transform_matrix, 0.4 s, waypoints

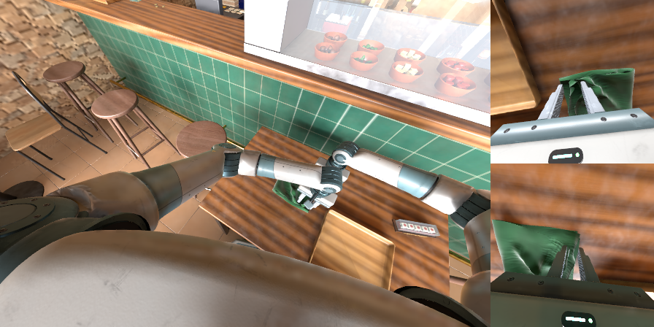R 533 -256 801, -4 2 -100, -38 -93 0, 28. L 422 -197 820, 5 -2 -100, 38 93 0, 44. Base. Camera 123 13 1543, 52 12 -85, 23 -97 0
right matrix: 0.925 -0.377 -0.044 0.533 -0.376 -0.926 0.023 -0.256 -0.050 -0.004 -0.999 0.801; gripper: 0.028
left matrix: -0.924 0.378 0.050 0.422 0.378 0.926 -0.017 -0.197 -0.053 0.003 -0.999 0.820; gripper: 0.044
base: 0.000 0.000 0.000

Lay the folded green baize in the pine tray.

right matrix: 0.924 -0.380 -0.048 0.523 -0.380 -0.925 0.015 -0.279 -0.050 0.005 -0.999 0.816; gripper: 0.048
left matrix: -0.925 0.378 0.046 0.410 0.377 0.926 -0.023 -0.235 -0.051 -0.004 -0.999 0.850; gripper: 0.048
base: 0.000 0.000 0.001
